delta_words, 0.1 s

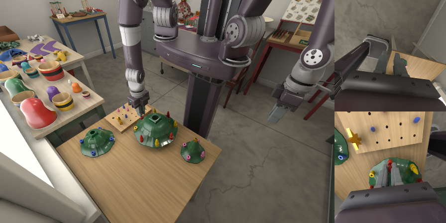R -129 550 548, 0 100 0, 63 0 78, 12. L 381 378 363, -1 100 1, -57 0 -82, 22. Base. Camera 1429, 1 70 71, 100 -1 0

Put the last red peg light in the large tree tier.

R down 6 tipaway 0 close 3 L right 0 B500500500
